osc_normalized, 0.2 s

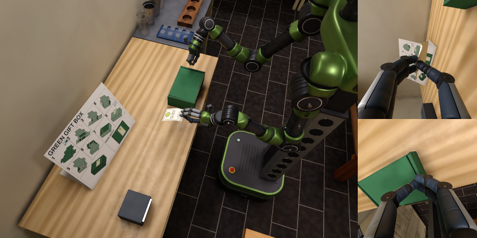R 601 -125 991, 8 16 -98, -35 -92 -18, 0, tips 0 -5 145, 12 3 146, -12 5 146. L 531 257 1027, 99 1 -13, -13 0 -99, 0, tips 0 6 145, 12 -7 147, -12 -7 146. Base. Camera 376 920 2089, 14 -51 -85, -95 -31 3

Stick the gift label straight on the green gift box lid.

[0.031, 0.041, 0.017, 0.034, -0.010, 0.094, 1.00, 0.000, 0.000, 0.000, 0.000, 0.000, 0.000, 0.000, 0.000, 0.000, 0.020, -0.292, -0.007, 0.003, 0.005, 0.013, 1.00, 0.000, 0.010, 0.003, 0.000, 0.009, 0.000, 0.000, 0.000, 0.000, 0.000, 0.000, 0.000]
